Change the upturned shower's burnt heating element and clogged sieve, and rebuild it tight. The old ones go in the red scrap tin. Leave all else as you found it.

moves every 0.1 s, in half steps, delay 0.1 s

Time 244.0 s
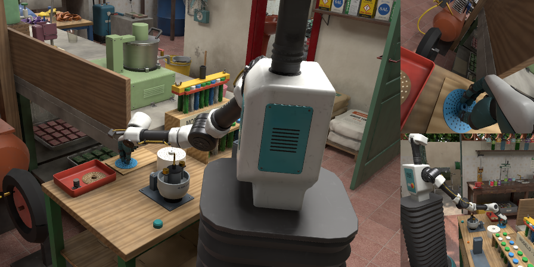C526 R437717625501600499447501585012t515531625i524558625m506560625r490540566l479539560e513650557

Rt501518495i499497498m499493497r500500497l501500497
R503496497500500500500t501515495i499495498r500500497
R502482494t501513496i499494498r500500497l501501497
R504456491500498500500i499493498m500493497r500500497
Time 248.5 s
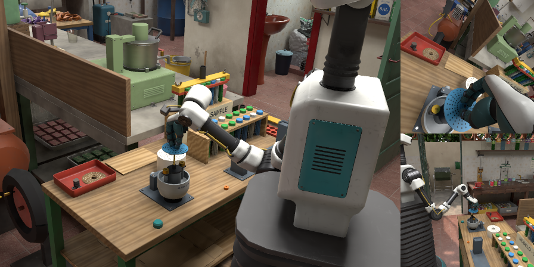C526 R489671570501600499448502585008t514535624i524558625m506559625r490543556l478542551e566664525

Rt502512496
hold
hold
R500498496
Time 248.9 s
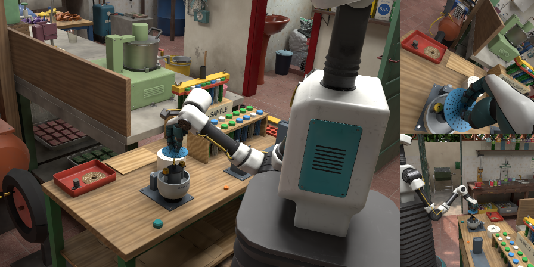C526 R489672570501600498448502585009t515535624i524558625m506558625r490542556l478542551e566664525

hold
R500502496
R500504496
R500508496
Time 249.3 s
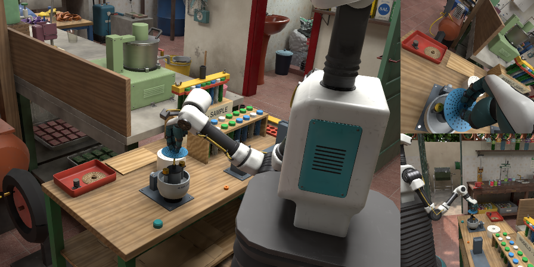C526 R489672569501600498448502585009t515535624i524558625m506558625r490542556l478542551e566665525

R501508498
R501506498
hold
hold
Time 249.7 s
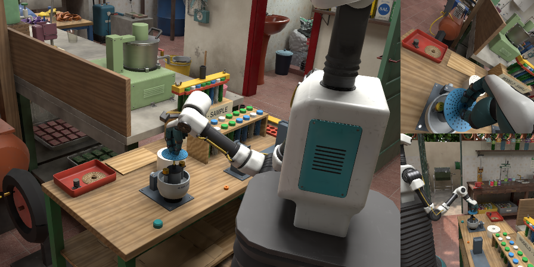C526 R489674569501600498448502585009t515535624i524558625m506558625r490542556l478542551e567665524

hold
R499516497
R499536497
R502548496
R502540496t502509497i499495498m500495498
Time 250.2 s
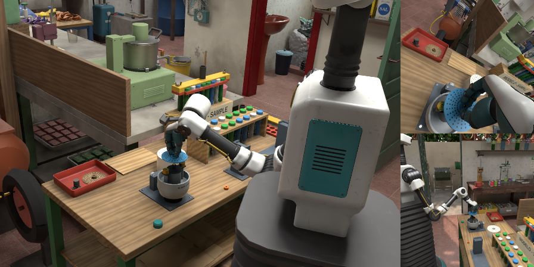C526 R489678569501600498448502585009t515535624i524558625m506558625r490543556l478542551e568666523

R501528498t501503499i500498499m500498499
R499512497t500499500i500501500m500501500
Rt500497500i500503500m500503500
Rt500495500i500505500m500505500
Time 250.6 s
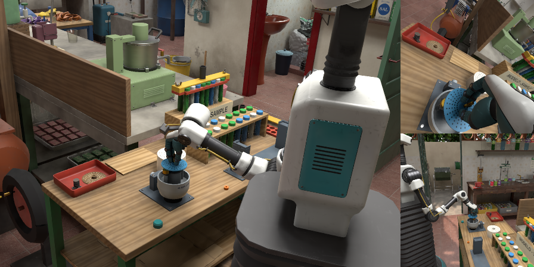C526 R489684569501600498448502585011t515533624i524560625m506559625r490543556l478542551e570667521

Rt500494500i500507500m500507500r500500503l501498503
R501498498i500505500r500499504l501497504
Rt500498500m500503500r500498507l500499503
R501482498r500500504l500499502
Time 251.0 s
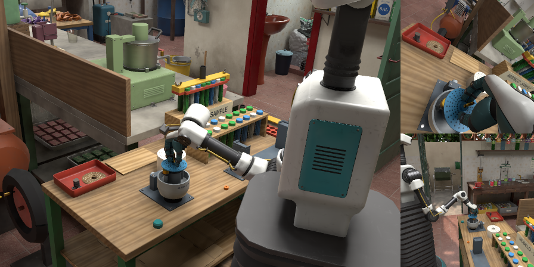C526 R489684569501600498448502585024t515527624i524566625m506566625r490542559l479540554e570667521

R501454498r500500503l500500502
R502436501i500500501r500500502
R505444504r500500502l500500502
R516474518r500500502
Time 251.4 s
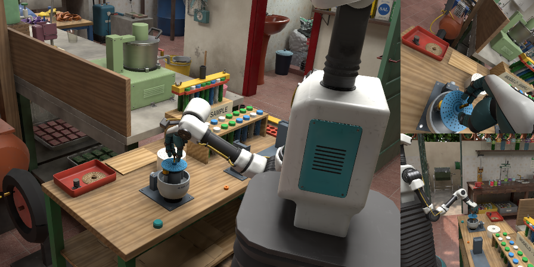C526 R489676569501600498448502585025t515527624i524567625m506567625r490541564l478540556e568665524

R534512538l500500502
R557544556r500499501
R573566563502500501500r500499501
R584576559l501500501
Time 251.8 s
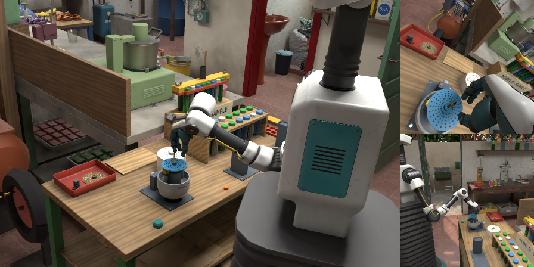C526 R495678576501600498448502585025t515527624i524567626m506567625r490541565l478540558e578662533

R591582553
R593582541
R597582532502498501500l500499501
R597582521
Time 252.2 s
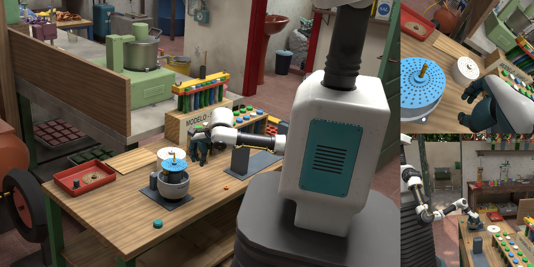C526 R512694587501600499448501585025t515527624i524567626m506567625r490540566l479540559e603649546

R602582514
R593572506
R576556499
R547534496
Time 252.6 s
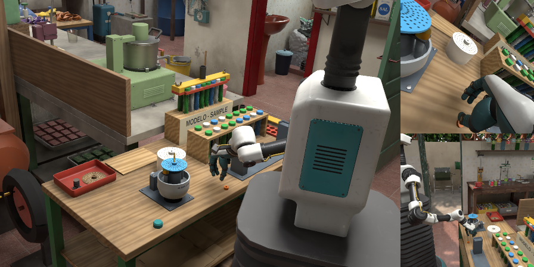C526 R533712591500600500447500585025t515527624i524566626m506567625r490540566l478539560e621636549

R523516497
hold
hold
R496498498
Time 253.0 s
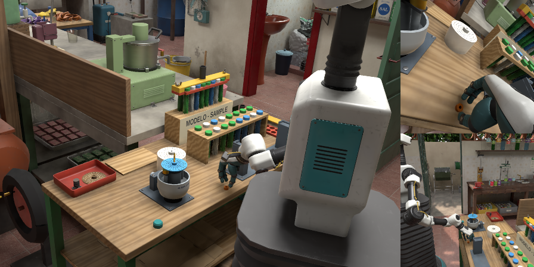C526 R538715590500600500447500585025t515527624i524566626m506567625r490540566l478539560e623635548

hold
R499506497
R499522497
R499528497t500505500i500494500m500495500
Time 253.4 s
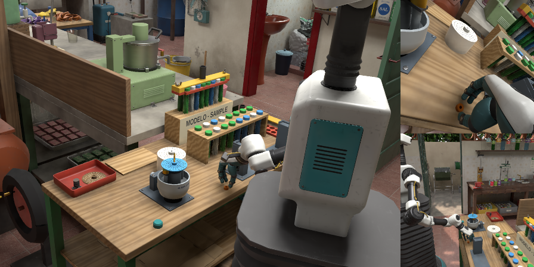C526 R538716590500600500447500585025t515527624i524566626m506567625r490540566l478539560e622636548

R497518497
R498506499t500505500i500493499m500495500
Rt500504500i500493499m500495500
Rt500504500i500494500m500495500
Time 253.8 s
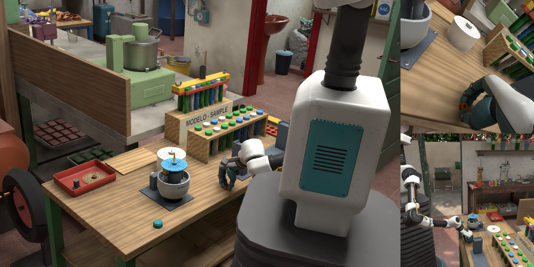C526 R538720590500600500447500585013t515532625i524559625m506561625r490540566l478539560e622641543

Rt500499500i499500500m500495500
R499498497t500502499i499498499m500499499
Rt501508497i499496498m500498498r500500499l500500499
Rt501514496i499493498m500497498r500500497l501500497
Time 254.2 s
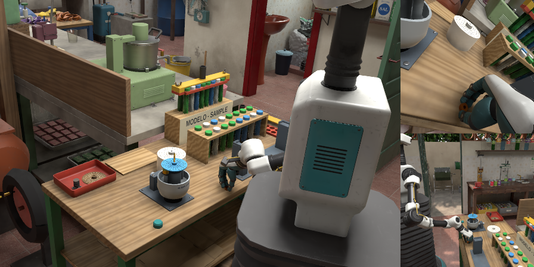C526 R538720590500600500447500585012t515531625i524558626m506558625r490540566l478539560e622641543

Rt501512497
R496498498r500500497l501501497
Rt500509498r500500497l501501497
Rr500500497
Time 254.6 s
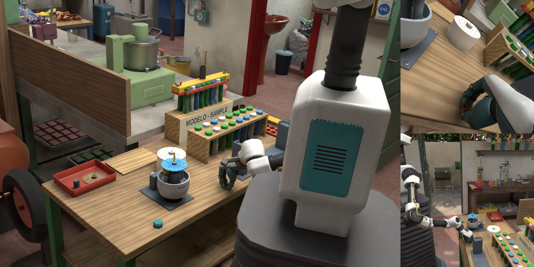C526 R538720590500600500447500585009t515534624i524558626m506558625r490540563l479539556e622641543

hold
Rt501510497m500496498r500500497l500500498
R498494499
R494472498
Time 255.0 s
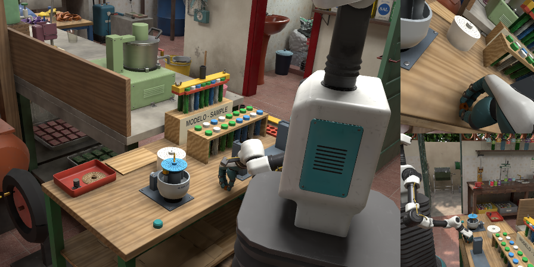C526 R538720590500600500447500585009t515534624i524558626m506558625r490540559l479540554e621641543

R489442495r500501498l500501498
R467410486
R446392478500500500500
R425388467r499501499l500501499
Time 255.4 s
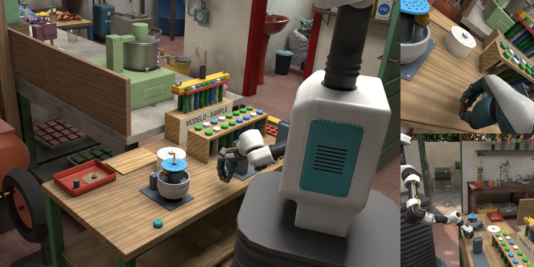C526 R534708589500600500447500585009t515534624i524558626m506558625r491541557l479541552e622632551

R414392462t501512496i498493497m500495498
R408404460t501513496i498492497r499501499
R408414460t500509497i499494498m500496499r500502499
R408424460500500500500
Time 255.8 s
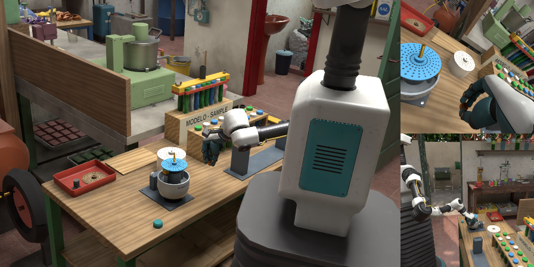C526 R518688582500600500447500585009t515534624i524558625m506558625r490542556l478542551e614630557

R405428458
R400434459
R397440455t501511497i498493498m500495498
R408456460t501509497i498494498m500496498
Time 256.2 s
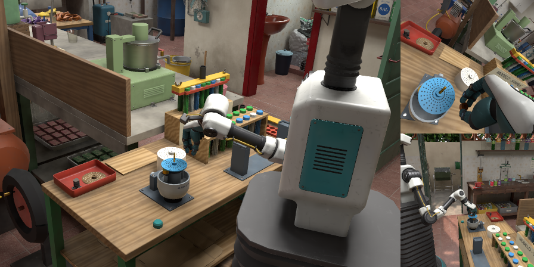C526 R500675574500600500447500585009t515534624i525558626m506558625r490543556l478542551e590658539

R437484469t501511497i498493498m500495498
R466504484t501509497i499494498m500496498
hold
hold
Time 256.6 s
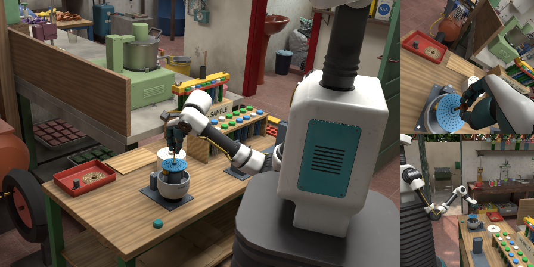C526 R489673569500600500447500585009t515534624i524557626m506558625r490543556l478542551e567665525

hold
hold
hold
hold
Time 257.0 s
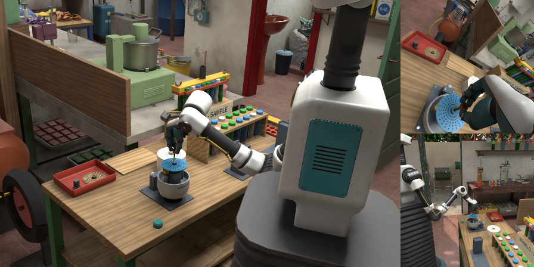C526 R489673569500600500447500585009t515534624i525557626m506558625r490543556l478542551e567665524

hold
R502496496
hold
hold
hold
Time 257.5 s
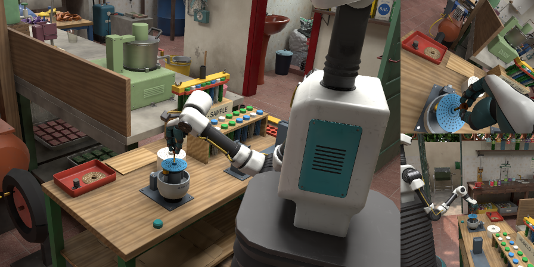C526 R489672569500600500447500585009t515534624i525557626m506558625r490543556l478542551e567665524

R499500497
R498504499
R500508500
R500508500
R501506498
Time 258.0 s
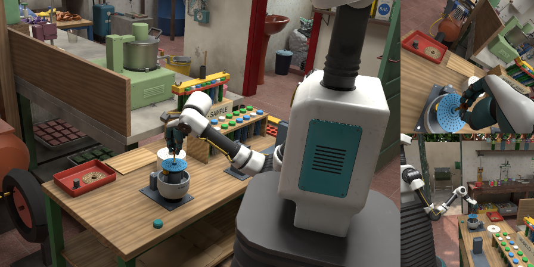C526 R489674569500600500447500585009t515534624i525557626m506558625r490543556l478542551e567665524

hold
hold
hold
R501524498
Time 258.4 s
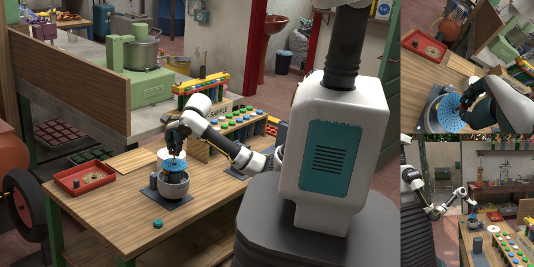C526 R489675570500600500447500585009t515534624i525557626m506558625r490543556l478542551e568665524

R501544498t501507499i499496499m500497499
R502544496t500502500i500499500m500499500
R499518497t500499500i500501500m500501500
Rt500497500i500503500m500503500
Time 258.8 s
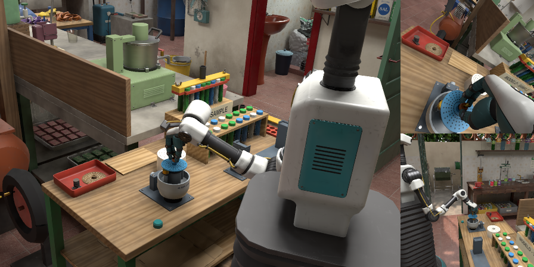C526 R489681569500600500447500585010t515533625i525558626m506558625r490543556l478542551e570667522

Rt500495500i500505500m500505500
Rt500494500i500509500m500508500r500498504l500499504
Rt500497500i499506500m500505500r500499504l500499503
R501496498r500498507l501498506
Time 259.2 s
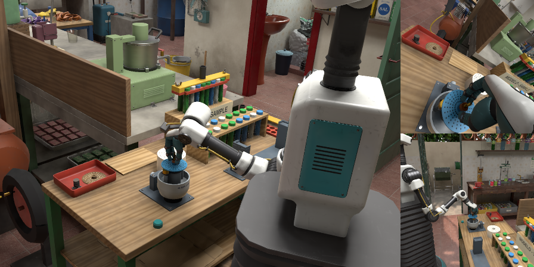C526 R489682569500600500447500585020t515528625i525563626m506564625r490542557l478541552e570667521

Rl500500503
Rr500500503l500500503
R501496498r500500502l500500502
Rr500500502
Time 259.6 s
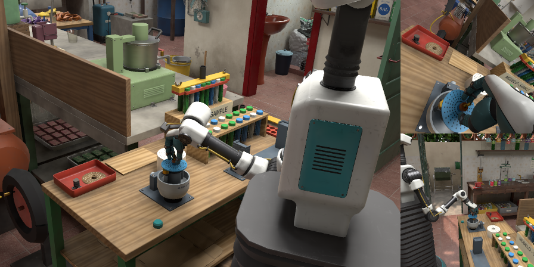C526 R489682570500600500447500585024t515527624i524566626m506566625r490541565l478540558e570667521

R501496498
Rr500500502l500500501
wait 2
R501468498l501499501
R500440500t500497500i500503499m500504500
R498430510
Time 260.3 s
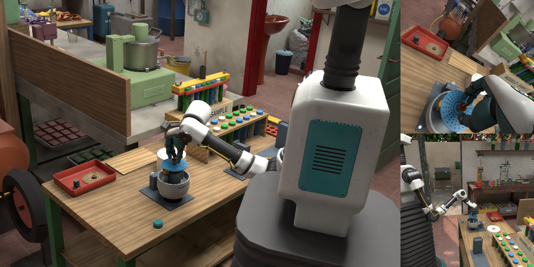C526 R489679570500600500447500585024t515527624i524567626m506566625r490541566l479539560e570666522

R496448526500502500500i500503500
R493480558500508500500
R489510589500512500500
R489540610500516500500
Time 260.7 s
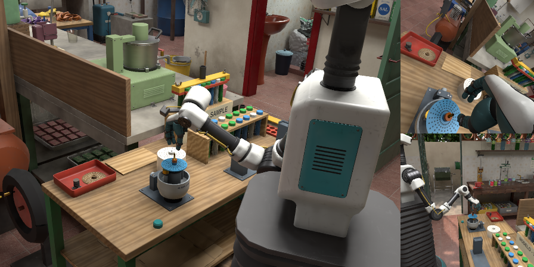C526 R488671577500600500450500586031t515524624i524570626m506570625r490541567l479539560e567662530

R487554614502518501500
R487564614502520501500
R488566612504520502500
R489568610504518502500
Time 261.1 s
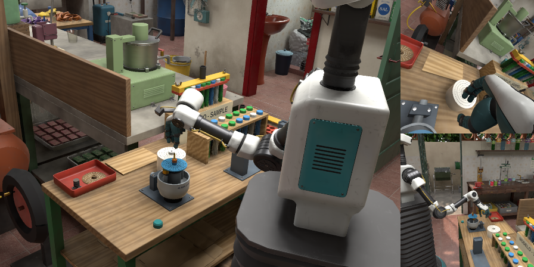C526 R485682600500600500460500592031t515524624i524570626m506570625r490541567l479539560e565657539

R489568604504516502500
R491558585502512501500
R494546562502508501500
R497524533
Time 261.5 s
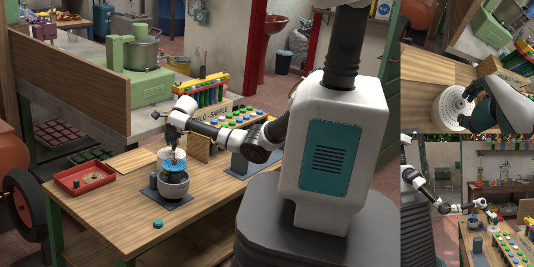C526 R483695619500600500470500595031t515524624i524570626m506570625r490541567l479539560e554651543

hold
hold
hold
hold
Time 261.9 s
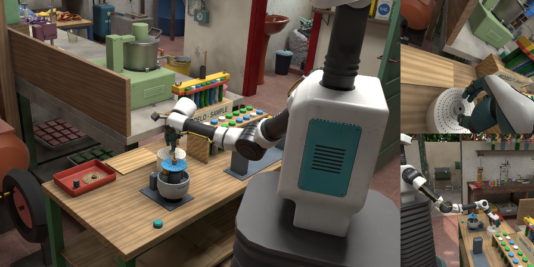C526 R483697622500600501470499596031t515524624i524570626m506570625r490541567l479539560e551649544

R502502496
R502506496
R503516497
R503522497t500506500i500494500m500495500
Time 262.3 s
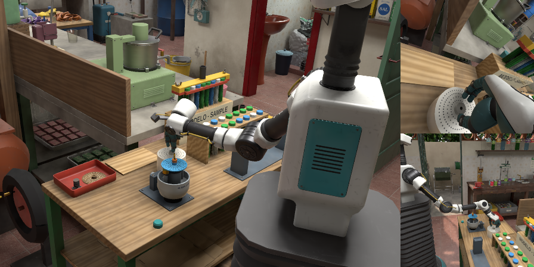C526 R483698622500600501470499596031t515524624i524570626m506570625r490541567l479539560e551649543

R502518496
R502508496t500506500i500494500m500495500
Rt500505500i500494500m500495500
Rt501500500i500499500m500495500
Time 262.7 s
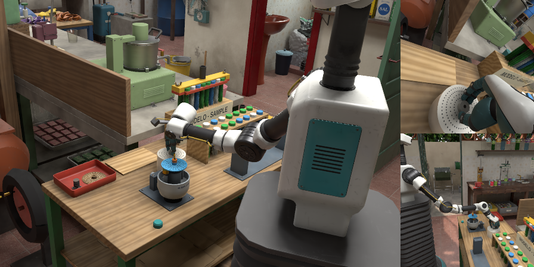C526 R483702622500600501470499596021t514529625i524564626m506565625r490541567l479539560e550649542

Rt501504499i499497499m500499499
Rt501513496i499493498m500496498r500500498l500501498
Rt502521493i498489496m500493496r500500497l501500497
R501484498t502523492i498488496m499491496l501500497
R502458496m499490496r500500497l501500497
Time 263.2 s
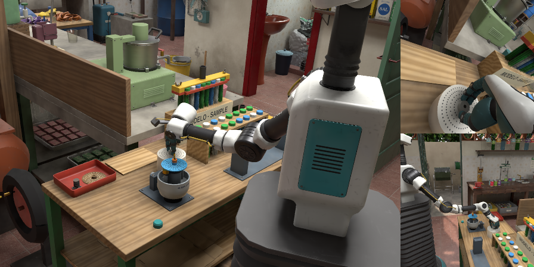C526 R483702622500600501470499596017t515531624i524563626m506563625r490541565l479539558e550649542

R502422494502498501500r500500497
R502392490502494501500t503521493i498488496r500500497l500500498
R503372482500492500500r500500497l500500498
R503364473500490500500
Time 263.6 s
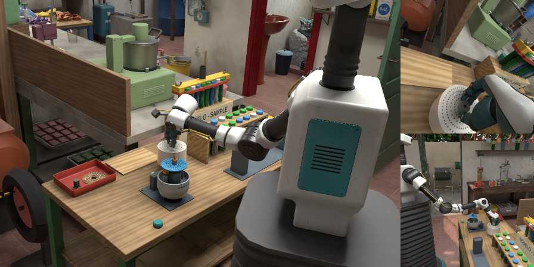C526 R483691622499600502469498595016t514531624i524563625m506563625r490540561l479539555e554649545

R505366461500490500500r500500497l500501498
R504370448500488500500
R506376433498488499500
R508384419498486499500r499501498l500501499
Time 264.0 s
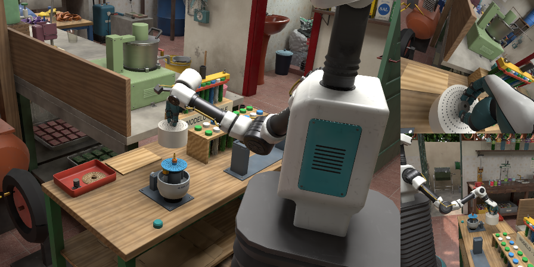C526 R484663613499600502462498592016t514531624i524562625m506563625r491540558l479540552e558646550

R509400404498486499500
R511418390498486499500
R513444375498488499500r500502499l500501499
R514472367500490500500
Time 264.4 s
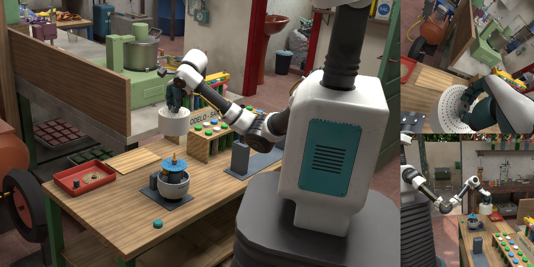C526 R486646598499600502454498589016t514531624i524562625m506563625r490541557l478541552e558646550

R512510373500490500500
R510548392498490499500
R508584423
R503608460498496499500
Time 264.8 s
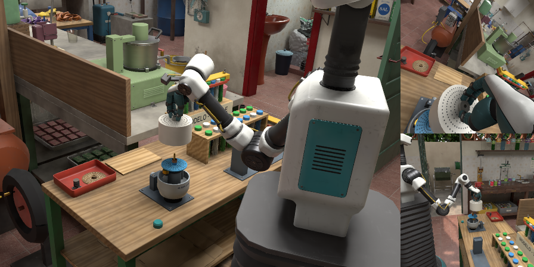C526 R488647575499600502448497586016t514531624i524562625m506563625r490543556l478542551e556656536

R502608486
R502590496
R502558496
R500526496
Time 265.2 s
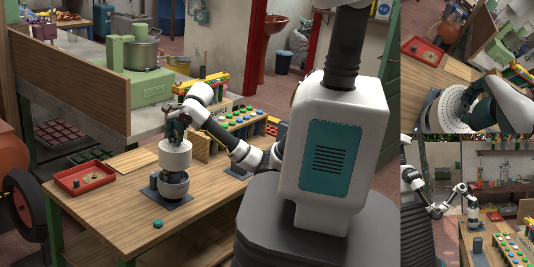C526 R489667570499600501447498585016t514531624i524562625m506563625r490543556l478542551e565664526

hold
R499496497
hold
hold
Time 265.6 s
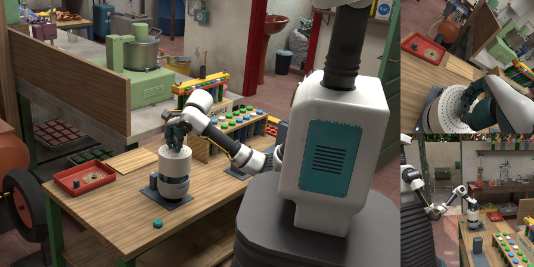C526 R489671570499600501447498585016t514531624i524562625m506563625r490543556l478542551e567665524

R500500496
R500504496
R500508496
R499508497
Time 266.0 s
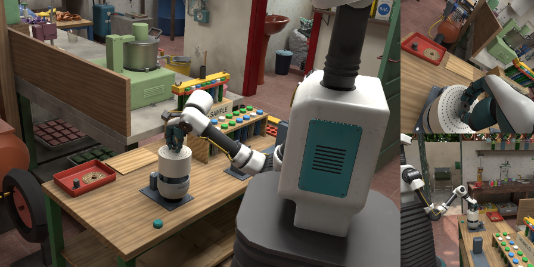C526 R489672569499600501447498585016t514531624i524562625m506563625r490543556l478542551e567665524

R499508497
R501508498
R502508496
R502508496
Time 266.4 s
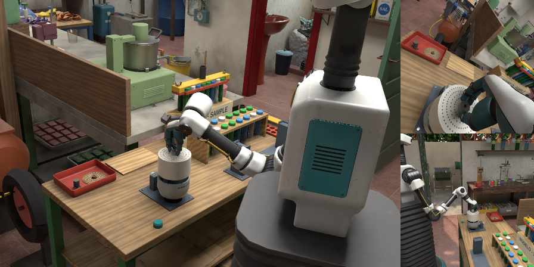C526 R489674569499600501447498585016t514531624i524562625m506563625r490543556l478542551e568666523

R502508496
R501508498
R501508498
R501508498
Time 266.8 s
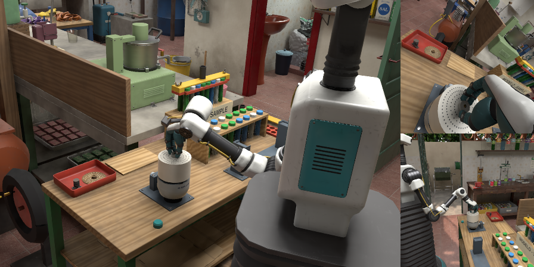C526 R489676569499600501447498585016t515532624i525562625m506563625r490543556l478542551e569666522

R501504498
hold
hold
hold
R499496497500498500500t501510497i498494498m500495498
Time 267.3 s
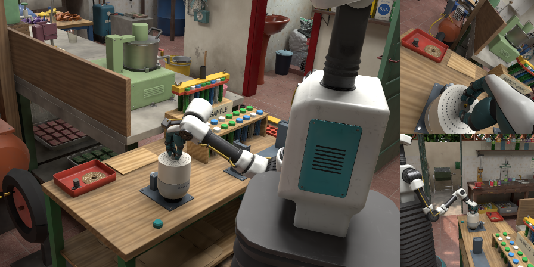C526 R489678569499600501447498585016t515532624i525562625m506563625r490543556l478542551e569666522

Rt500499500i500499500m500499500
Rt500498500i500502500m500502500
R501492498500502500500t500500499i500501500m500501500
R502472496t500499500i500503500m500503500
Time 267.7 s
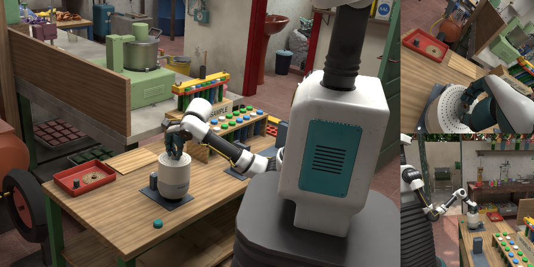C526 R489678569499600501446499584020t514529624i525564626m505564625r490543556l478542551e570666522

R499454493500500500500t500496500i500505500m500505500
R493456471500490500500t500491500i500509499m500508500r500497503l500499501
R486478444500480500500i499507500r500498506l501498505
R480508414500464500500m501504500r500499505l500498504
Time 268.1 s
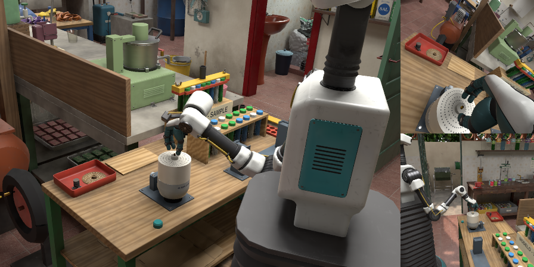C526 R488672566499600501444499583033t514523624i524571625m506571625r490541558l478541552e567666522

R475532394500450500500r500500503l501499506
R472556389500436500500r500500502
R475574394500430500500r500500502l501499504
R477592408500426500500r500500502l500500502
